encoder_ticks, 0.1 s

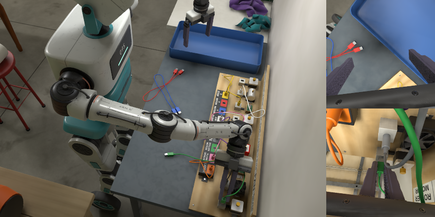R joints 80 1 -112 31 66 -95 125, 609 -290 64, -1 -71 -71, 100 -2 0, 15. L joints 103 86 -98 116 93 -94 -10, 359 419 178, 0 0 -100, 64 77 0, 128. Torso joints 402. Base. Camera 484 -726 1124, -15 58 -80, 97 26 1
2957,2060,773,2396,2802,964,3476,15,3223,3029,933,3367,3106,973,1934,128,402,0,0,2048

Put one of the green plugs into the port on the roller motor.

2947,2057,774,2386,2800,976,3470,0,3223,3027,933,3366,3106,973,1935,128,402,0,0,2048
